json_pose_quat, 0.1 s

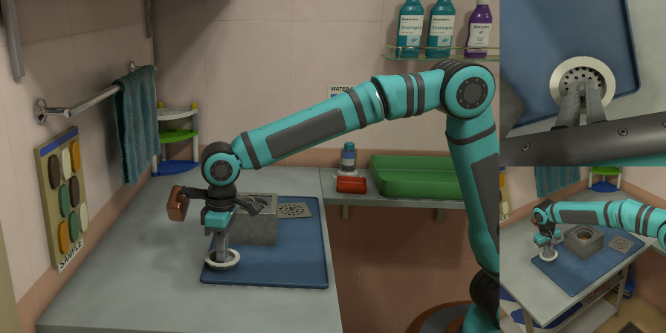R 791 148 34, 0 0 -100, 13 99 0, 9. Camera 642 1144 607, 8 -94 -33, -100 -8 0
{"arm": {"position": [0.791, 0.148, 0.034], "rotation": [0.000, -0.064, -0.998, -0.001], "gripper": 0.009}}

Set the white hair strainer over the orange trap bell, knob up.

{"arm": {"position": [0.789, 0.141, 0.081], "rotation": [0.000, -0.064, -0.998, -0.002], "gripper": 0.000}}
